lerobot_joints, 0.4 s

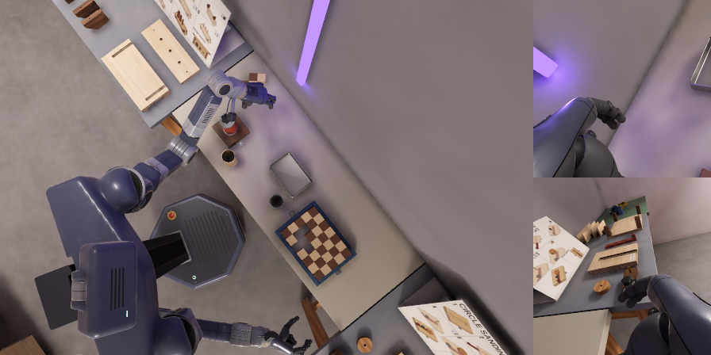R joints -6 -25 38 123 -1 -42 86, 390 -428 142, 82 7 -57, 9 -100 0, 74, tips 15 2 124, 24 91 126, 6 91 125, -10 41 66, -21 40 59. L joints 39 41 -8 82 33 -95 -37, 537 390 162, 0 -2 -100, -96 29 0, 80, tips 15 1 125, 24 -94 125, 6 -94 126, -10 -40 66, -21 -39 60. Torso joints 609. Base. Camera 427 15 1457, 3 9 -100, 93 -36 0
{"right_j1.pos": -6.3, "right_j2.pos": -25.1, "right_j3.pos": 37.6, "right_j4.pos": 123.4, "right_j5.pos": -1.3, "right_j6.pos": -41.6, "right_j7.pos": 85.6, "right_grip.pos": 77, "right_thumb_x.pos": 14.5, "right_thumb_y.pos": 2.5, "right_thumb_z.pos": 124.4, "right_index_x.pos": 23.8, "right_index_y.pos": 91.1, "right_index_z.pos": 125.6, "right_middle_x.pos": 6.1, "right_middle_y.pos": 91.4, "right_middle_z.pos": 125.2, "right_ring_x.pos": -10.1, "right_ring_y.pos": 40.6, "right_ring_z.pos": 65.8, "right_little_x.pos": -21.3, "right_little_y.pos": 39.5, "right_little_z.pos": 59.4, "left_j1.pos": 38.8, "left_j2.pos": 40.9, "left_j3.pos": -8.3, "left_j4.pos": 82.4, "left_j5.pos": 32.8, "left_j6.pos": -94.9, "left_j7.pos": -36.7, "left_grip.pos": 83, "left_thumb_x.pos": 15.2, "left_thumb_y.pos": 0.9, "left_thumb_z.pos": 124.5, "left_index_x.pos": 24.1, "left_index_y.pos": -94.4, "left_index_z.pos": 125.2, "left_middle_x.pos": 5.8, "left_middle_y.pos": -93.9, "left_middle_z.pos": 125.6, "left_ring_x.pos": -9.8, "left_ring_y.pos": -40.2, "left_ring_z.pos": 65.8, "left_little_x.pos": -21.0, "left_little_y.pos": -38.7, "left_little_z.pos": 59.8, "t1.pos": 609.2, "forward.pos": 0.0, "left.pos": 0.0, "turn_left.pos": 0.0}

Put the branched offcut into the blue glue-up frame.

{"right_j1.pos": -6.3, "right_j2.pos": -25.0, "right_j3.pos": 37.5, "right_j4.pos": 123.4, "right_j5.pos": -1.4, "right_j6.pos": -41.6, "right_j7.pos": 85.7, "right_grip.pos": 77, "right_thumb_x.pos": 14.5, "right_thumb_y.pos": 2.7, "right_thumb_z.pos": 124.4, "right_index_x.pos": 23.8, "right_index_y.pos": 90.6, "right_index_z.pos": 125.6, "right_middle_x.pos": 5.6, "right_middle_y.pos": 91.3, "right_middle_z.pos": 125.2, "right_ring_x.pos": -10.1, "right_ring_y.pos": 40.6, "right_ring_z.pos": 65.8, "right_little_x.pos": -20.9, "right_little_y.pos": 39.6, "right_little_z.pos": 59.5, "left_j1.pos": 45.6, "left_j2.pos": 50.3, "left_j3.pos": -6.2, "left_j4.pos": 60.1, "left_j5.pos": 37.4, "left_j6.pos": -90.7, "left_j7.pos": -55.9, "left_grip.pos": 83, "left_thumb_x.pos": 15.3, "left_thumb_y.pos": 1.2, "left_thumb_z.pos": 124.4, "left_index_x.pos": 24.1, "left_index_y.pos": -94.6, "left_index_z.pos": 125.2, "left_middle_x.pos": 5.8, "left_middle_y.pos": -94.0, "left_middle_z.pos": 125.6, "left_ring_x.pos": -9.8, "left_ring_y.pos": -40.3, "left_ring_z.pos": 65.8, "left_little_x.pos": -20.8, "left_little_y.pos": -38.6, "left_little_z.pos": 59.9, "t1.pos": 609.2, "forward.pos": -0.1, "left.pos": -0.1, "turn_left.pos": 0.0}
